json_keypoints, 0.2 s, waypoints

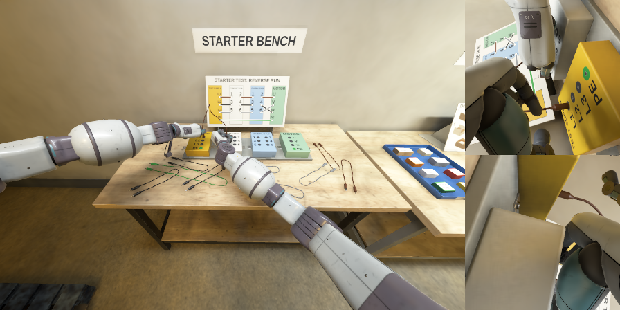R 945 29 79, 83 -48 -27, 53 83 16, 0, tips 20 47 133, 27 70 136, 9 55 79. L 900 216 128, 83 16 -54, -23 97 -6, 11, tips 24 -36 133, 26 -81 135, 8 -54 93. Base. Head 0 43. Camera 177 0 623, 73 0 -68, 0 -100 0
{"right": {"points": [845.0, 87.0, 111.0, 939.7, 20.7, 77.5, 950.4, 37.3, 80.7], "thumb": [19.6, 46.5, 132.5], "index": [27.0, 70.2, 136.0], "middle": [9.0, 55.3, 79.1]}, "left": {"points": [800.7, 196.2, 193.0, 896.3, 230.9, 127.4, 903.5, 200.7, 129.3], "thumb": [23.8, -35.9, 133.0], "index": [25.8, -80.7, 135.3], "middle": [8.5, -54.1, 92.8]}, "base": [0.0, 0.0, 0.000], "head": [-0.002, 0.750]}

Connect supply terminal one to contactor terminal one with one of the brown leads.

{"right": {"points": [845.2, 86.6, 102.8, 939.3, 19.2, 69.4, 950.7, 36.8, 72.7], "thumb": [28.0, 67.9, 120.4], "index": [32.2, 47.2, 120.0], "middle": [8.9, 55.3, 79.2]}, "left": {"points": [803.6, 196.1, 193.2, 899.0, 230.9, 127.4, 906.3, 200.5, 129.4], "thumb": [23.0, -35.9, 132.8], "index": [26.0, -79.6, 134.7], "middle": [8.4, -54.2, 92.4]}, "base": [-0.1, 0.1, 0.000], "head": [0.000, 0.750]}
